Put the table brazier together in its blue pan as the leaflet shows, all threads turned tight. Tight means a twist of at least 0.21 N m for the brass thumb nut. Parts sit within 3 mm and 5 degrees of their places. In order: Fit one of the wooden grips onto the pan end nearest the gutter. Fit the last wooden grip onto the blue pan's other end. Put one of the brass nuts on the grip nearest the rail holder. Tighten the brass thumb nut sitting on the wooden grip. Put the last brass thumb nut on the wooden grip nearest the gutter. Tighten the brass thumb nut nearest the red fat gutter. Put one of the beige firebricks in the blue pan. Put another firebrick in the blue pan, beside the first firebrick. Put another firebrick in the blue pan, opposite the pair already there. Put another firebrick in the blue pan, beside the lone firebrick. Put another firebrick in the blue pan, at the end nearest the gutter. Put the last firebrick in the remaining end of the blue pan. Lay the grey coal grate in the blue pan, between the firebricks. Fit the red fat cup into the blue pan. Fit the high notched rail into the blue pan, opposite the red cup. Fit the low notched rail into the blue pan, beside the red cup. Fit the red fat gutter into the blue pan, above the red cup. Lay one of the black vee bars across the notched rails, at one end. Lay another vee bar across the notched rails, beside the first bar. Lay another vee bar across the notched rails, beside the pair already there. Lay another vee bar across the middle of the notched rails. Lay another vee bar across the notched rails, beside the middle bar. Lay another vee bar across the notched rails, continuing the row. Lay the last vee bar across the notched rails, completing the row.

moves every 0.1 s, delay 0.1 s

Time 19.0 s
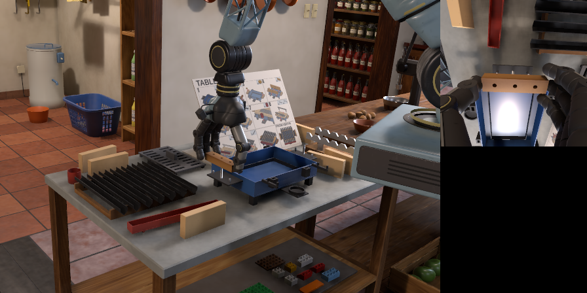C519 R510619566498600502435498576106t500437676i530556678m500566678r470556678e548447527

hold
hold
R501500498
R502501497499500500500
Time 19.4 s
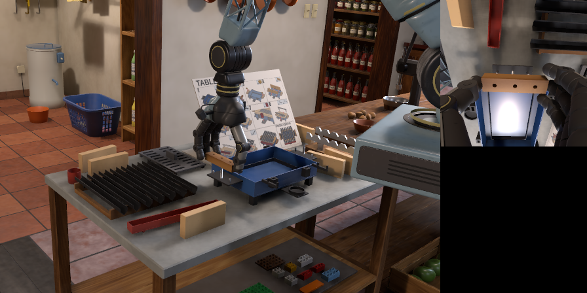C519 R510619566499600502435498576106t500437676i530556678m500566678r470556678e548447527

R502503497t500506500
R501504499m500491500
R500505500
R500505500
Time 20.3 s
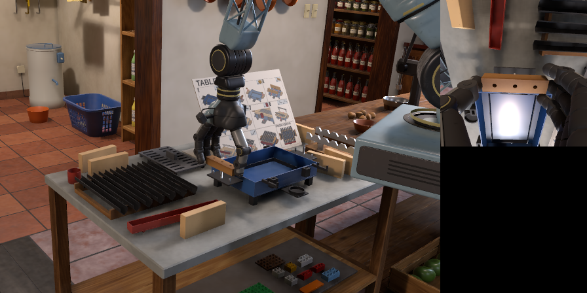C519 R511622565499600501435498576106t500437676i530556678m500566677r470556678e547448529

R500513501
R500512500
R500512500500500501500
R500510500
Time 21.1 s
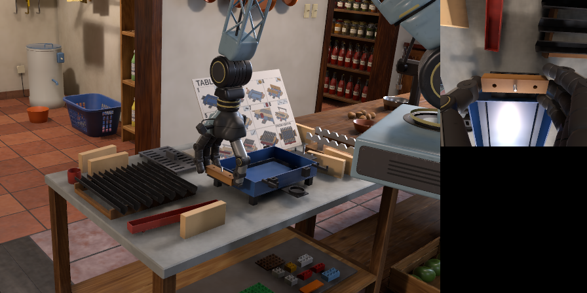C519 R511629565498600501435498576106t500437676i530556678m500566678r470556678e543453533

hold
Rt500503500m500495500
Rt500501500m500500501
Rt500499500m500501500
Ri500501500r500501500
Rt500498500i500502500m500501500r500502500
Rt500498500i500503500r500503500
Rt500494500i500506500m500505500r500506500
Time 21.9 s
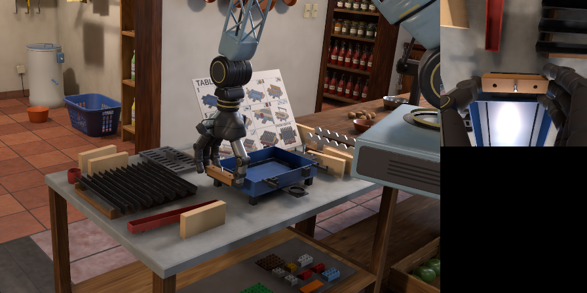C519 R511629565498600501435498576110t500435676i530557678m500568678r470557678e543453533

Rt500493500i500511500m500506500r500511500
Rt500495500m500504500r500509500
Rm500501500
Rm500498500
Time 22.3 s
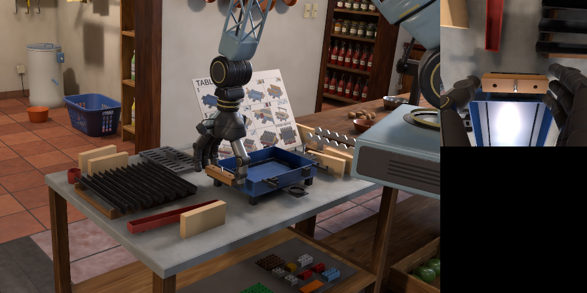C519 R511629565498600501435498576120t500430676i530567678m500573678r470567678e543453533

Rm500497500
Rm500497500
Rm500497500
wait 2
R500491500
R501483502500499500500
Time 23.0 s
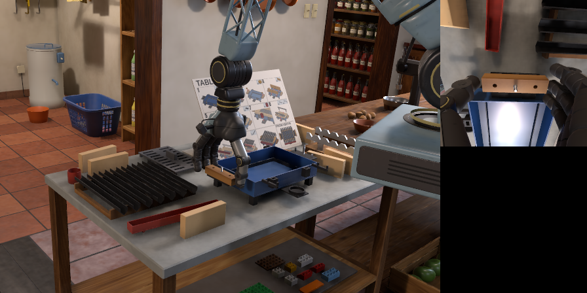C519 R511629565498600501435498576116t500429676i530568678m500569678r470568678e543453533

R507481510500492500500
R514485522501485500500t500502500i500499500m500497500r500499500
R522492536500481500500t500505500i500495500m500494500r500495500
R528495544500481500500t500508500i500492500m500491500r500492500
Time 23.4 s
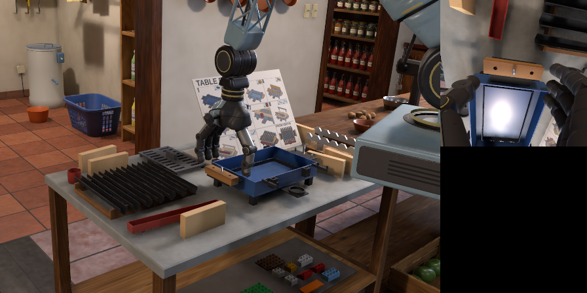C519 R514622570498600502425497566114t500430676i530568678m500568678r470568678e549448534

R531499547500479500500t500511500i500489500m500489500r500490500e519500534
R530500547500476500500t500509500i500489500m500489500r500489500e515502528
R529500545500474500500t500507500i500488500m500488500r500488500e517503530
R529500545500473500500t500506500i500488500m500488500r500488500e523502535
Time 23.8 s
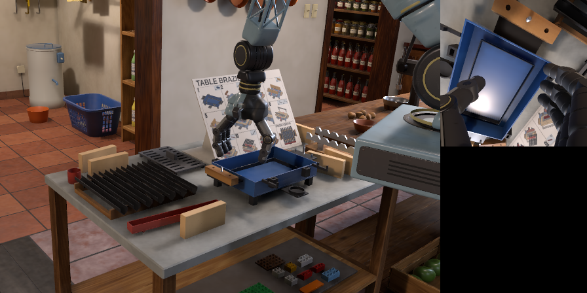C519 R527621588497600500408497540092t500440676i530556678m500555678r470556678e557448547

R529500545501473500500t500506500i500488500m500488500r500488500e527502537
R528500544501473500500t500508500i500488500m500488500r500489500
R527499543501472500500t500509500i500488500m500489500r500489500
R528499544500471500500t500510500i500488500m500488500r500488500
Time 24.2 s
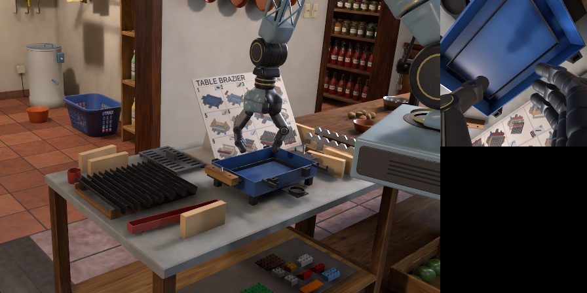C519 R539621606497600500400497502072t500446676i530542678m500541678r470542678e568449562

R529500545500470500500t500511500i500489500m500489500r500488500
R530500547500469500500t500512500i500495500m500495500r500495500
R530500549500468501500t500512500i500495500m500496500r500495500
R531500550500468501500t500512500
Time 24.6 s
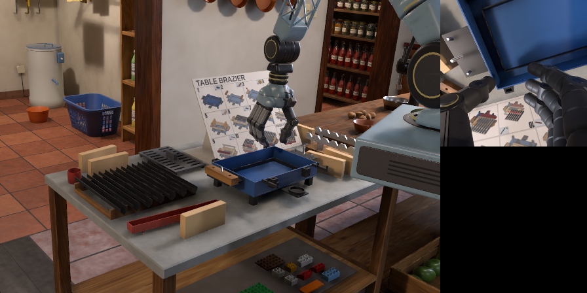C519 R551621624498600498409497460049t500458676i530531678m500531678r470531678e582451576

R532501550500469500500t500502500m500498500r500497500
R532501549501473500500t500508498i500494499m500494499r500493499e532514527
R531503549501476501500t500502500i500500499m500499500r500499500e531516525
R531507548501475501500t500502500i500500499e531520527
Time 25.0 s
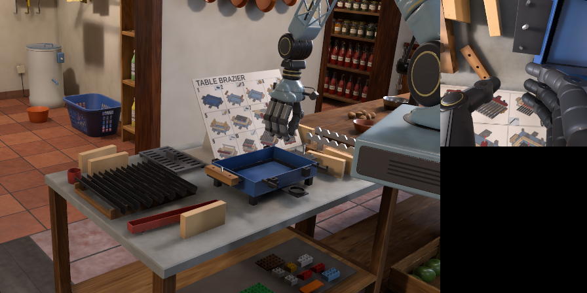C519 R564622644498600497433496426037t500467675i530526678m500527677r470526678e598457588

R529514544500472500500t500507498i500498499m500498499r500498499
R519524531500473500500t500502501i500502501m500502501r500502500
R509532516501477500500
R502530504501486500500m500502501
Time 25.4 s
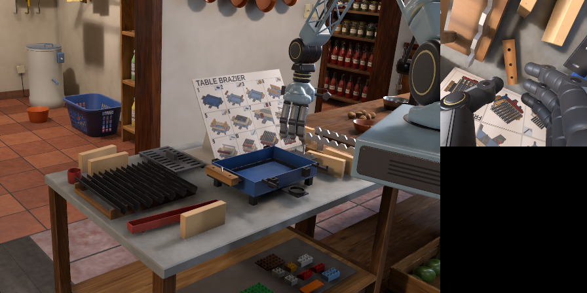C519 R575629659499600495464495407033t500471675i530527678m500527678r470526678e610467599

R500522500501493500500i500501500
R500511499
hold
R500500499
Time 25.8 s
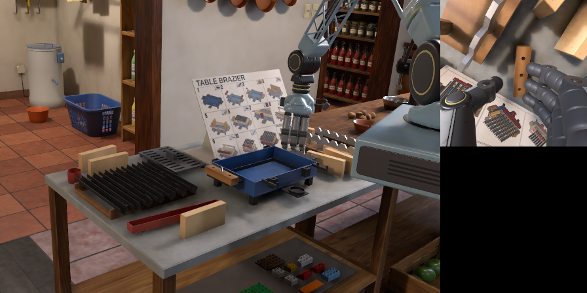C519 R575636659499600496474496404036t500469676i530528678m500528678r470528678e611474605

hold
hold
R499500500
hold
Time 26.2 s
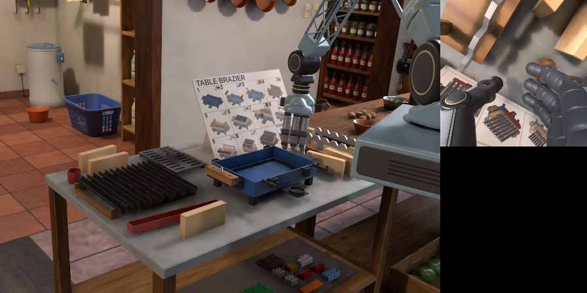C519 R575637659499600496473496404036t500469676i530528678m500528678r470528678e610473604

hold
R500486500500505500500
R501471500501511500500
R500453499501519500500
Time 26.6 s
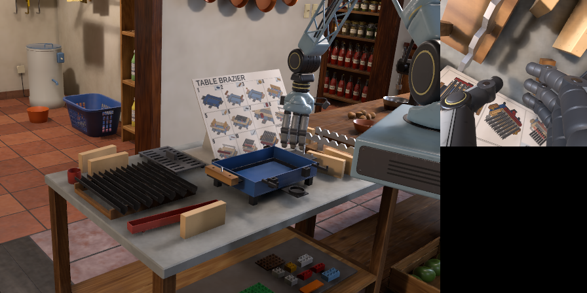C519 R575633659499600496469496405036t500469676i530528678m500528678r470528678e610472604

R499445497501526499500
R498442497501533499500
R497444496501537499500
R497451495500540499500
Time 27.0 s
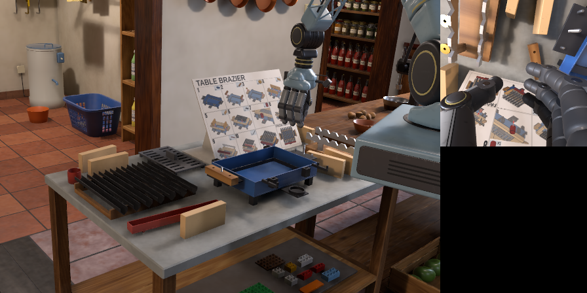C519 R574612658499600499435499424036t500469676i530528678m500528678r470528678e609458592

R496459494500542498500
R496468493500542498500
R495474492500542498500
R495481491500542498500
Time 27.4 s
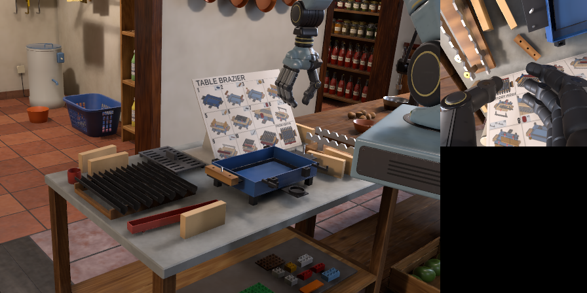C519 R573596656500600501404501472036t500469676i530528678m500528678r470528678e602447579

R494487491500542498500
R493493489499541498500
R492498488499542498500
R491505486499542498500
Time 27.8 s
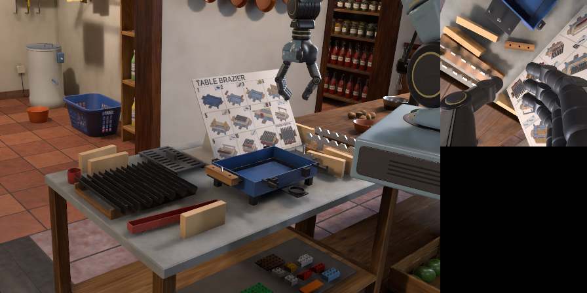C519 R570591652503600499405503530036t500469676i530528678m500528678r470528678e594444571

R491512485499542498500
R492520486498541498500
R494529489498542499500
R496540492498542499500
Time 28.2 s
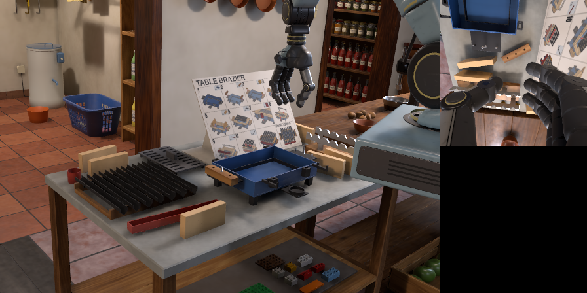C519 R567595647504600496432505573036t500469676i530528678m500528678r470528678e584446569

R497548494498542499500e471528517
R498553497498541499500
R500554499499540500500
R502552500499537500500
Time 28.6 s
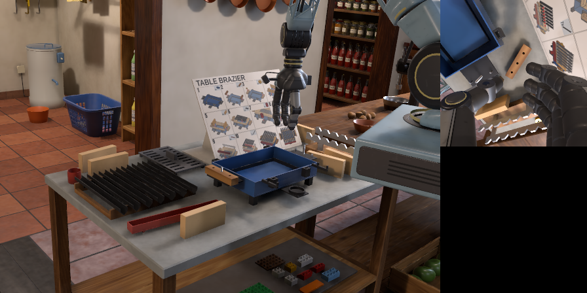C519 R565613644502600491485509598036t500469676i530528678m500528678r470528678e573457576

R502547500499531501500
R501537500500520501500
R500526499501510501500
R500513499501504500500
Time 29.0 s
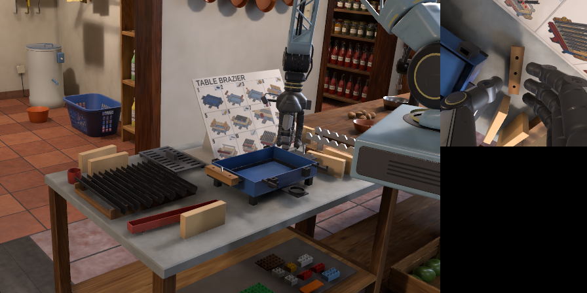C519 R566634645497599490529511595036t500469676i530528678m500528678r470528678e568469586

hold
hold
hold
hold
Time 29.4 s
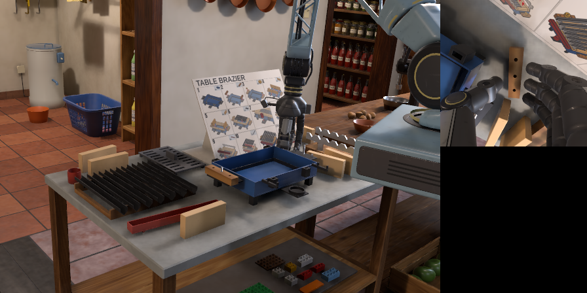C519 R566636644497599490531510594036t500469676i530528678m500528678r470528678e567471587

R499507501500499501500
R498514501
R499518501
R499515500
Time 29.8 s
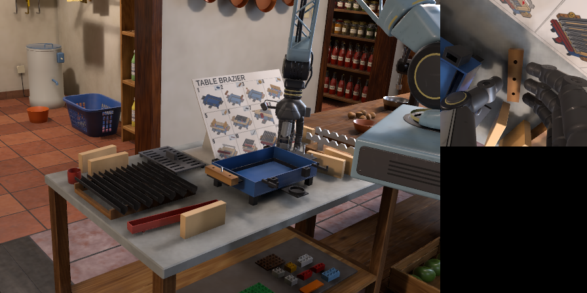C519 R565640645496599490530511595036t500469676i530528678m500528678r470528678e568473589

R500511499
R500508500
hold
hold
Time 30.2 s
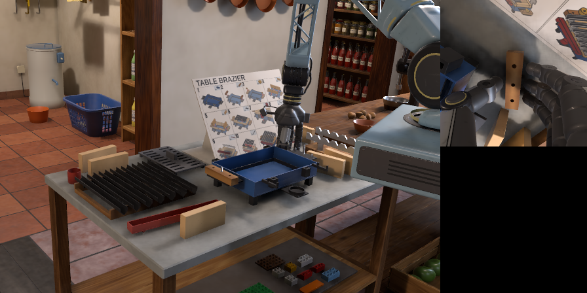C519 R565644645496599490530511595035t500469676i530528678m500528678r470528678e568476591

Rt500503499i500499500m500499500r500499500
Rt500506499i500495500m500495500r500495500
Rt500506500i500492500r500492500
Rt500505500i500496500m500495500r500496500
Rt500504500i500495500m500495500r500496500
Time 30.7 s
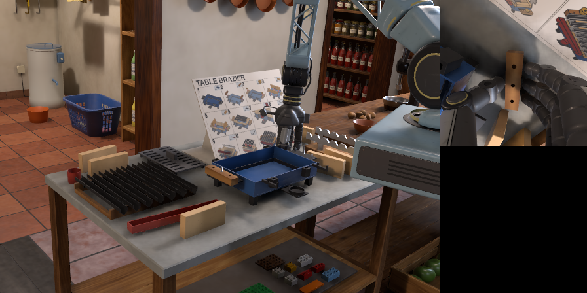C519 R565644645496599490530510595028t500473676i530525678m500525678r470524678e568477591

Rt500499500i500500501m500495500r500500501
Rt500508497i500496499m500497499r500496499
Rt500516494i500492497m500494497r500492497
Rt500522491i500489496m500491496r500489496
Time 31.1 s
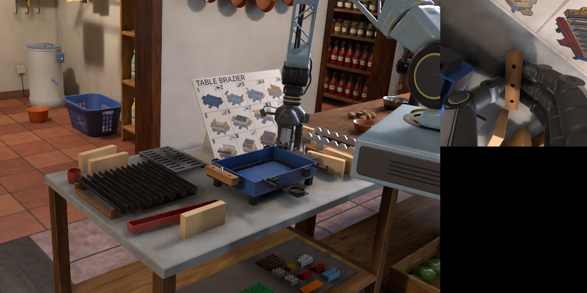C519 R565644645496599490530510595023t500475676i530522678m500522678r470522678e568477591

Rt500519493
R500500500t500519493m500490497
hold
Rt500518493
hold
R500496500
R500490500
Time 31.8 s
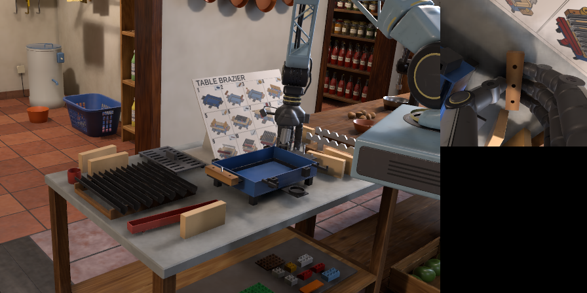C519 R565644645496599490530511595021t500478675i530522678m500521678r470521678e568477591

R500479500500502500500
R501469499501505500500
R502460497501509499500
R505453492501513499500
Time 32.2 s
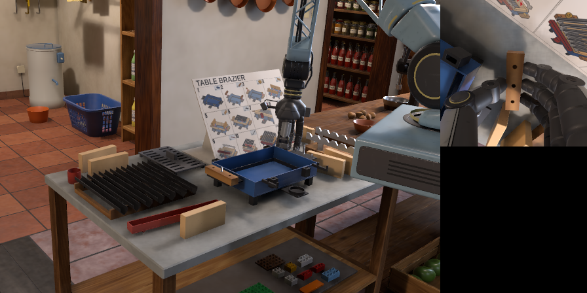C519 R565637645496599491533510594021t500478675i530522678m500522678r470521678e568471587

R506453488501516499500
R510460484501518499500
R512473478501519498500
R515485472501519498500
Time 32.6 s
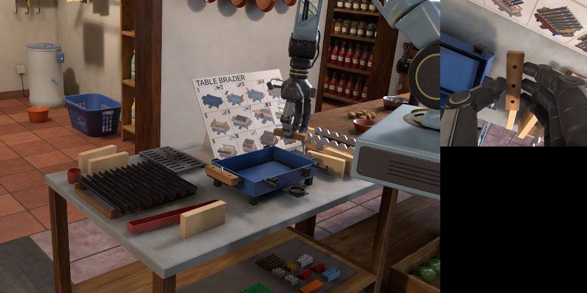C519 R568619640495600494552508585021t500478675i530522678m500521678r470521678e569458575

R518494466501517498500
R521499463500514499500
R518506470500510499500
R510512483500507499500
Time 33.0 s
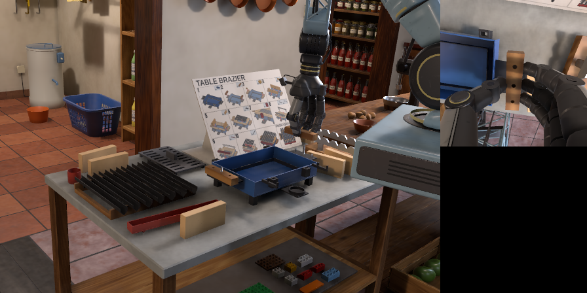C519 R574615627496600496571505570021t500478675i530522678m500521678r470521678e571450566

R503513494500504499500
R500508499
hold
Rt500517494
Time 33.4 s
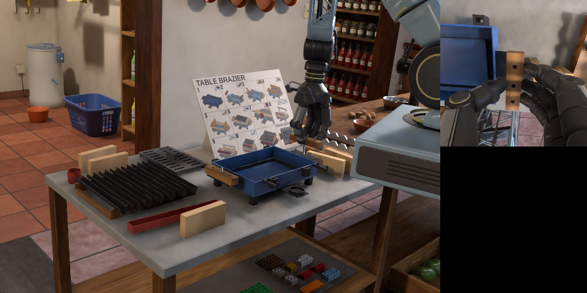C519 R577619623497600497576505565021t500478675i530522678m500521678r470521678e571451567

hold
hold
R498500500
R497501500500500499500
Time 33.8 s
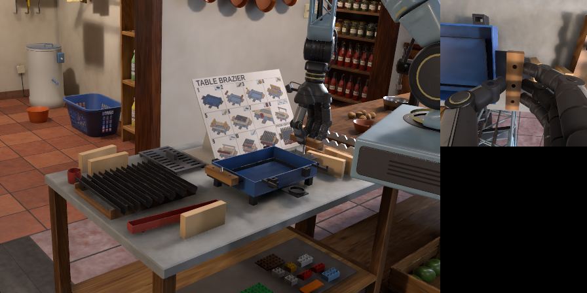C519 R577619623497600497576505565021t500477675i530521678m500521678r470521678e571451567

R497502500
R499504500
R500505500
R500505500
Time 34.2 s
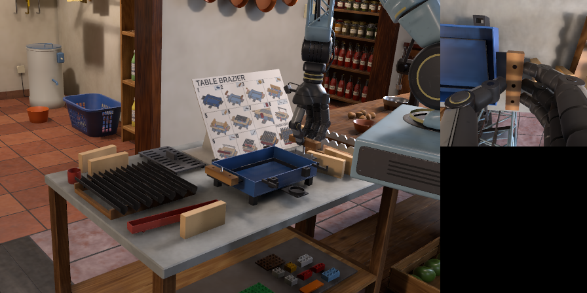C519 R576620623497600497576504565021t500477675i530521678m500521678r470521678e569452567

Ri500490497
hold
Rr500489496
Rt500516494
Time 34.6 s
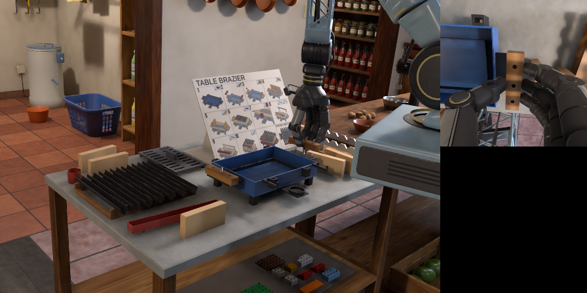C519 R576621623497600497576504565021t500477675i530522678m500521678r470521678e569452568

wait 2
R501500499500500501500
R501503499e502501504
R501507500500500501500e500504507
R500511500e498507508
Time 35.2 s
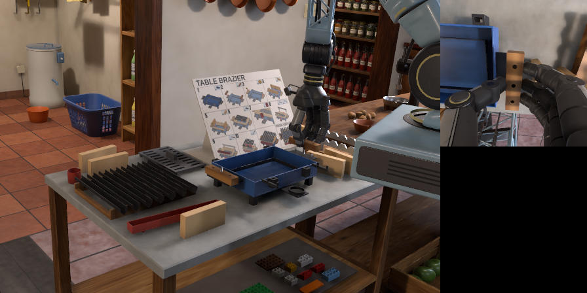C519 R576622623497600497576505565021t500477675i530522678m500521678r470521678e570452568

R500512500
R500511499
R500511499
R500509500
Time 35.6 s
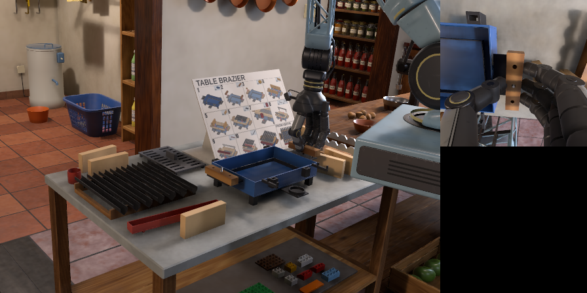C519 R576626623496600497576505565021t500477675i530522678m500521678r470521678e570455572

hold
hold
hold
Rt500508497i500495498m500495498r500495498
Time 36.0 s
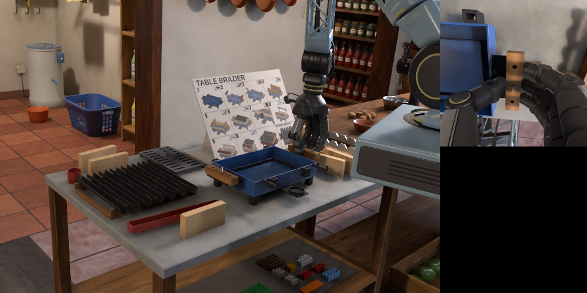C519 R576628623496600497576505565021t500477675i530521678m500521678r470521678e570456573

Rt500500501i500499500m500499500r500499500
Rt500499500i500501500m500501500r500501500
hold
Rt500500499i500501500m500501500r500501500
Rt500499500i500501500m500502500r500501500
Rt500497500i500503500m500503500r500503500
Ri500503500m500503500r500503500
hold
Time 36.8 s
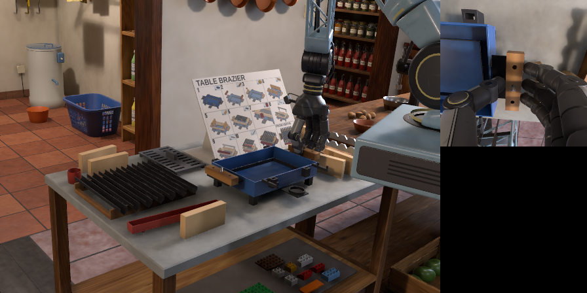C519 R576629623496600497576505565027t500474675i530524678m500524678r470524678e570456573

R500500500
Rt500499500i500501500r500501500
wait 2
R500491500t500499500m500501500
R500481500
R500477500
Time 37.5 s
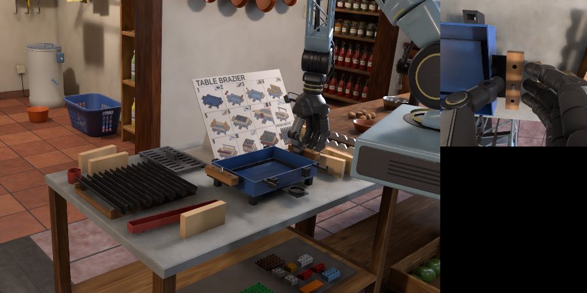C519 R576627623496600497576505565032t500472676i530527678m500526678r470526678e570456573

R501481500
R500489500
hold
hold
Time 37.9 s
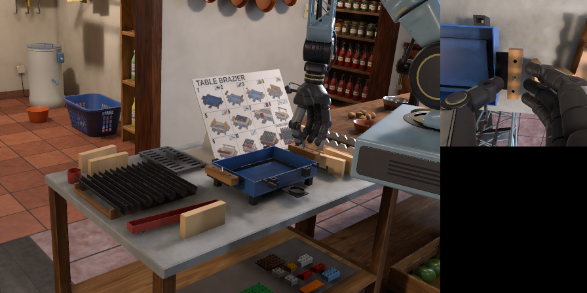C519 R576620623496600497576505565033t500471676i530527678m500527678r470526678e570451567

hold
Ri500501500r500501500
Rt500491504i500514503m500509503r500514503
Rt500470507i500545504m500529506r500540506
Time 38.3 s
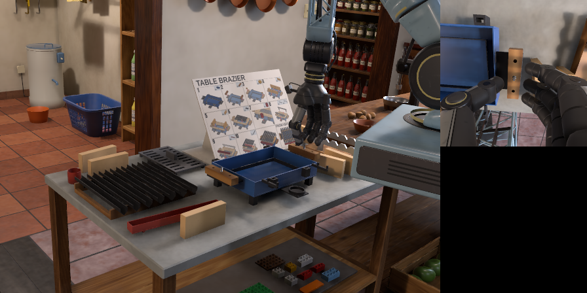C519 R576620623496600497576505565033t500471676i530527678m500527678r470527678e570451567

Rt500450504i500577491m500544503r500573494
Rt500446497i500580477m500553497r500579479
Rt500462494m500539494r500558475
Rt500480495i500526484m500522495
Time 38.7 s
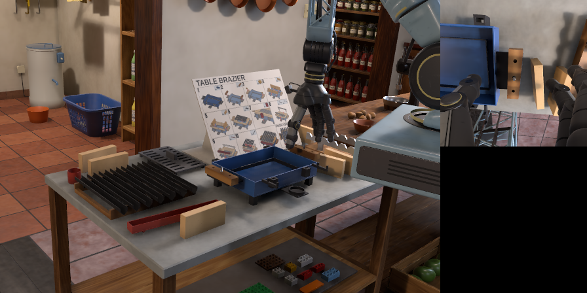C519 R576620623496600497576505565131t500423681i530607669m500577682r470604672e570451567

Rt500489496i500511492r500513490
Rt500492497
R500498500t500498499m500499500
R502488503500505500500t500503500m500495500
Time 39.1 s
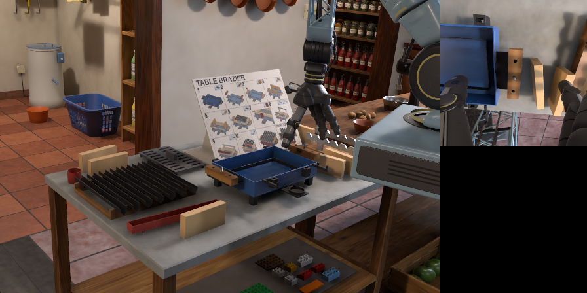C519 R576620623496600497576505565152t500408676i530625657m500590678r470624657e570451567

R505477507500510500500t500508500m500492500
R514471519500517500500t500510500m500490500
R524474531500522499500t500510499m500490499
R530482542500523499500t500509499m500489499
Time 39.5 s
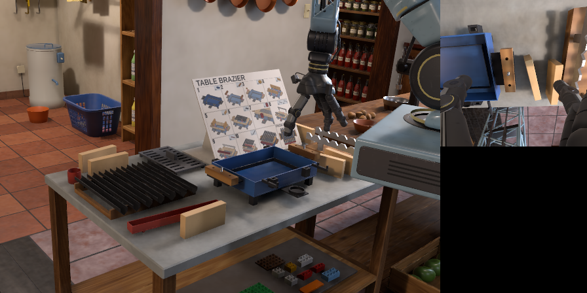C519 R580611627496600498586505551140t500417676i530625657m500580679r470625657e571448563

R533490545500521499500t500508500m500489500
R534496546500520499500t500507500m500489500
R534499546501519499500t500506500m500489500
R534502546501519499500t500507500m500489500
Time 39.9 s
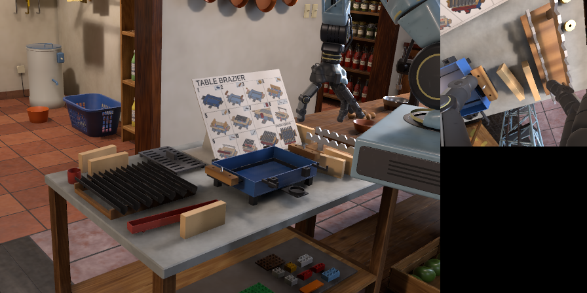C519 R593607645496600498597504523117t500426676i530625657m500566678r470625657e572452570

R534503546501519499500t500508500m500489500
R534506546500521499500t500508499m500489500
R534509545501523499500t500509500m500488500
R532516543501527499500t500509500m500488500e499538534
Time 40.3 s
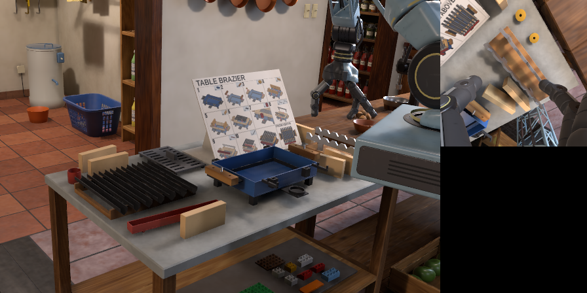C519 R608609663497600499600503495096t500434676i530625657m500553678r470625657e573462582

R530523539501531498500t500509500m500488500
R522535530500532498500t500509500m500488500
R513545518501530499500t500509500m500488500
R506548507501523499500t500509500m500489500
